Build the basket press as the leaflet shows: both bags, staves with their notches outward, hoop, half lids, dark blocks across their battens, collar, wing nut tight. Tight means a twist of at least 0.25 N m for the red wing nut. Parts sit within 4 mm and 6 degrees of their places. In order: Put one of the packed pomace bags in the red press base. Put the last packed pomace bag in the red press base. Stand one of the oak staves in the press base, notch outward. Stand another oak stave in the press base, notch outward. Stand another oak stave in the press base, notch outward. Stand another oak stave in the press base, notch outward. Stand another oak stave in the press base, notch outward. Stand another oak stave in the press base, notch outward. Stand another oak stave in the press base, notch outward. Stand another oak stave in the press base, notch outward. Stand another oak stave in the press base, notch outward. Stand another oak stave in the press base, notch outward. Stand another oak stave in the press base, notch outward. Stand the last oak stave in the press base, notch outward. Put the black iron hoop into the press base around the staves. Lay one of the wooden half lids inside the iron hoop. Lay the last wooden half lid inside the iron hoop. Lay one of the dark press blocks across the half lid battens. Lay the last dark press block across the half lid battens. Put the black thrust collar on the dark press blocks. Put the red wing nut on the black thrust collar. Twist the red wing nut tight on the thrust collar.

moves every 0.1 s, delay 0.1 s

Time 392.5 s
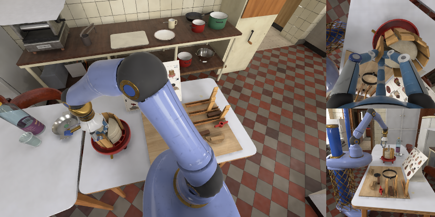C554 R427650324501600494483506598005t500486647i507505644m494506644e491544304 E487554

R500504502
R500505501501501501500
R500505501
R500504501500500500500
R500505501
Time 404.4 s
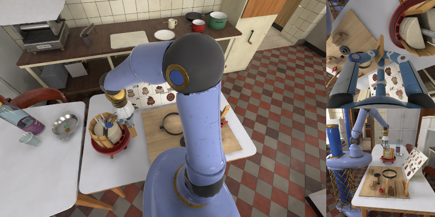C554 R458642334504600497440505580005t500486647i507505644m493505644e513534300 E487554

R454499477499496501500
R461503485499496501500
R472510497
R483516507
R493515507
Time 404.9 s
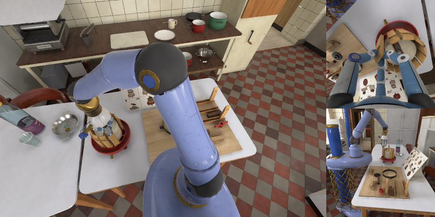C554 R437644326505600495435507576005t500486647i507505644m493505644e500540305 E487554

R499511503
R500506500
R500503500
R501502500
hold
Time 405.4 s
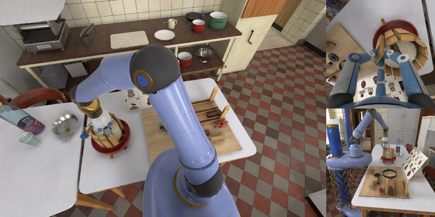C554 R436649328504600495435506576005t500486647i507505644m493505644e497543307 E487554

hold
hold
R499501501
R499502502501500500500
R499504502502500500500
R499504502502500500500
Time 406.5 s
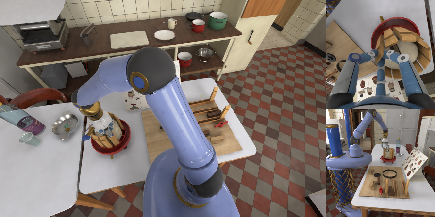C554 R435653329504600498435504576005t500486647i507505644m493505644e495544308 E487554

R500505500
R500505500
R500505500
R500505500
R500505500
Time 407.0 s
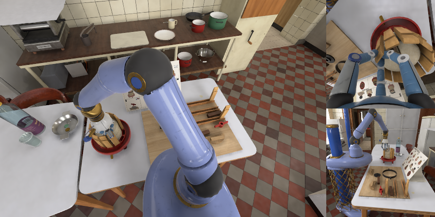C554 R435656329504600498435504576005t500486647i507505644m493505644e494545309 E487554

R500505500
R500505500
R501504500
hold
hold
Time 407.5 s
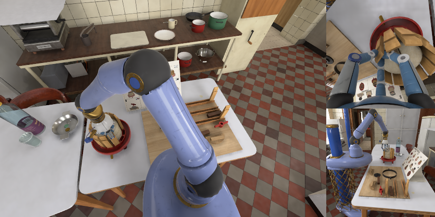C554 R435658329504600498435504576005t500486647i507505644m493505644e493546310 E487554

hold
Rt500510495i498495498m501496498
Rt500499500i499500500m501500500
Ri501500500m499500500
Rt500499500i502500500m498500500
Rt500499500i503501500m498501500
Rt500498500i503501500m497501500
Rt500497499i504502500m496502500
Ri503501500m497501500
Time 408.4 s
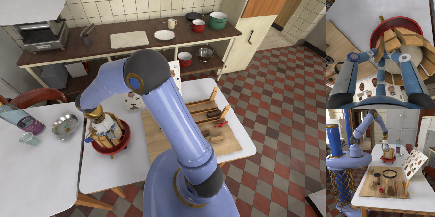C554 R435658329504600498435504576011t500482647i509507644m491507644e493546310 E487554

Rt500499500i504501501m497501501
Ri504501502m497501502
Ri504501502m496501502
Ri503501501
Rm498501501
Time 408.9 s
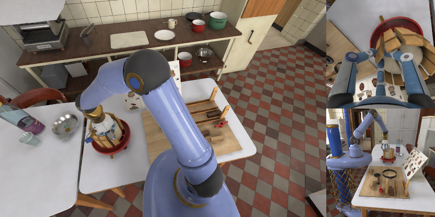C554 R435658329504600498435504576020t500481647i515509646m485509646e493546310 E487554

hold
hold
R500485500
R501470501
R508465505500501500500
R517468511500502500500t500498499i502501500m498501500
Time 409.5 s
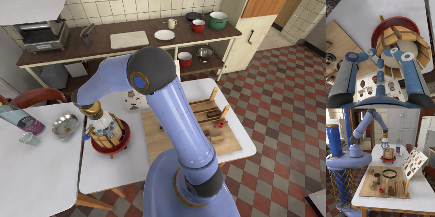C554 R436650329504600498435504576021t500481647i516509646m484509647e496544308 E487554

R532479520500503500500
R545490527500504500500t500499500m498501500
R552498530500505500500
R554503530500505499500
R554505528500504499500
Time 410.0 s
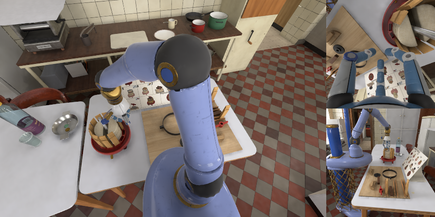C554 R457643342503600498441503581025t500479647i518510646m482511647e509536304 E487554

R555506527501505500500
R555506525501505500500
R555505524500505499500
R556505524500505499500
R556505522501505500500
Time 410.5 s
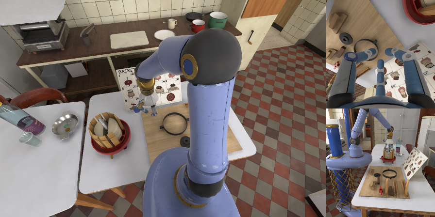C554 R488646357502600498449503586025t500479647i518510646m482511647e521534304 E487554

R557505520501505500500
R558506520501504499500
R558506519501504499500
R559505517500505500500
R559505515500505500500
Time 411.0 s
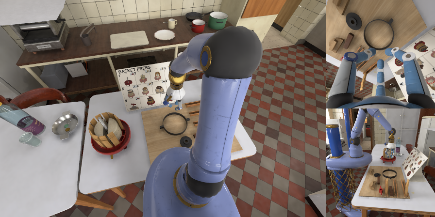C554 R521649368501600499457501590025t500479647i518510646m482511647e530534307 E487554

R559506514501505499500
R559506512501505499500
R560505511501505500500
R561505510501505500500
R560505509501505499500e527511510
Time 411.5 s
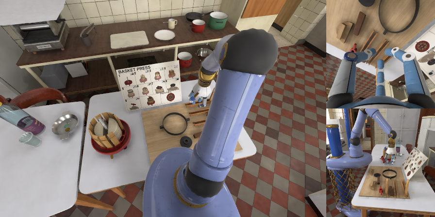C554 R554652375500600499466501594025t500479647i518510646m482511647e541538313 E487554

R559506507500505499500
R560506506500505500500
R560505505501504500500
R558505504501504499500
R549505502501504499500
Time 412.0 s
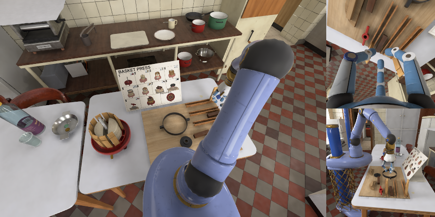C554 R587655378499600499474500597025t500479647i518510646m482511647e557545318 E487554

R537504501501503500500
R520506500
R506508500500501499500
R500506501
R499504500
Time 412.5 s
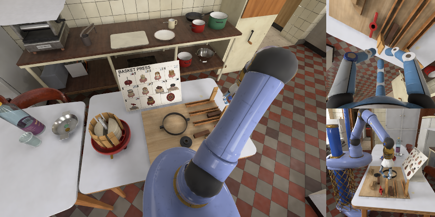C554 R601659379500600500478500598025t500479647i518510646m482511647e565551321 E487554

hold
hold
hold
hold
R500508501
R499516502500499500500
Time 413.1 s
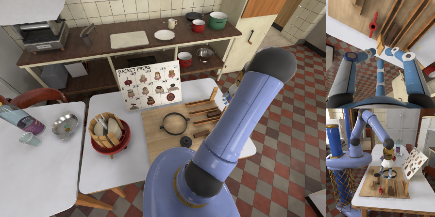C554 R601660379500600500478500598025t500479647i518510646m482511647e565552321 E487554

R500518502
R500516500
R500509500
hold
hold
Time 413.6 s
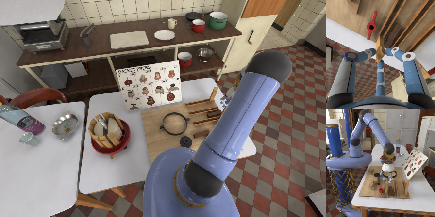C554 R601667379500600500477500597025t500479647i518510646m482511647e567556324 E487554

Rt500503500i498499500m502498500
Rt500505500i496498500m504497500
Rt500505500m504497500
Rt500505500i496498500m505498500
Rt500505500i496498500m505498500
Rt500501500i496498500m505497500
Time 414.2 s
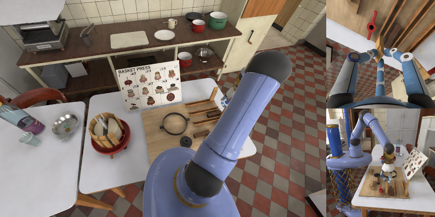C554 R601667379500600500477500597016t500484647i514508646m486508647e567556324 E487554

Ri496497500m500499499
Ri495496500
hold
Rt500502499i499498499m500499500
Rt500508497i493495496m507495497
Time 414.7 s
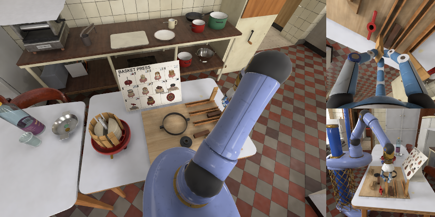C554 R601667379500600500477500597012t500484647i509506648m487508646e567555324 E487554

Rt500513494i487491491m514492493
Rt500516492i483489488m517490490
Rm513490491
Rt500516492i487489490
hold
Rm511490492
R500497500
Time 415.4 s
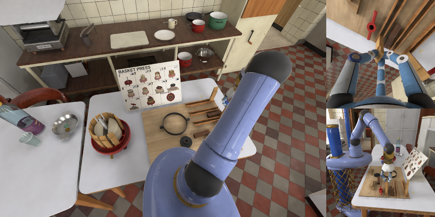C554 R601667379500600500477500597004t500486647i505506645m493506645e567556324 E487554

R500486500
R498473499i488488491
R489466499501498500500
R477467499500496500500
R461476498499493500500i489488491m510489492
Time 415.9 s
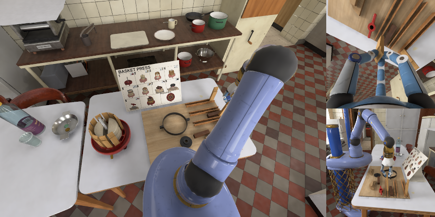C554 R597655379500600501475499597004t500486647i505506645m493506645e564550320 E487554

R447485496499491500500
R441491494499490500500
R440494493499489500500
R440496492500489500500
R440496491499490500500
